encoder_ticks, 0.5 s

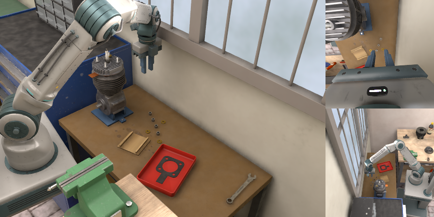R joints 25 39 55 94 -34 65 -60, 574 114 233, -1 1 -100, 99 16 0, 26. Torso joints 502. Base. Camera -38 -881 943, 45 65 -61, 83 -56 2
2337,2492,2679,3122,1662,2790,1364,26,502,0,0,2048

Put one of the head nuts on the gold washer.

2317,2624,2632,3169,1519,2676,1260,26,502,0,0,2048
